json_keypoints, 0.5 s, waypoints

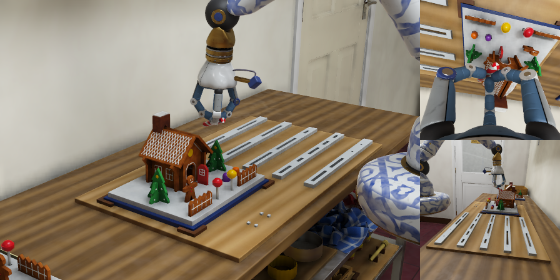R 560 -24 961, 7 -7 -100, 68 73 0, 6, tips 0 -16 133, 6 7 132, -7 3 130. Camera 314 1274 1397, 18 -92 -34, -98 -20 1
{"arm": {"points": [551.3, -15.8, 1079.9, 551.2, -33.3, 960.5, 568.8, -14.5, 960.5], "thumb": [0.0, -15.8, 132.9], "index": [6.2, 7.0, 131.6], "middle": [-6.8, 2.9, 129.7]}}

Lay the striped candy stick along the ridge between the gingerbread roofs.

{"arm": {"points": [605.1, 10.7, 1074.9, 612.3, -1.9, 955.4, 620.9, 16.1, 955.7], "thumb": [0.0, -11.1, 129.8], "index": [3.7, 2.3, 128.9], "middle": [-5.4, 3.0, 128.8]}}
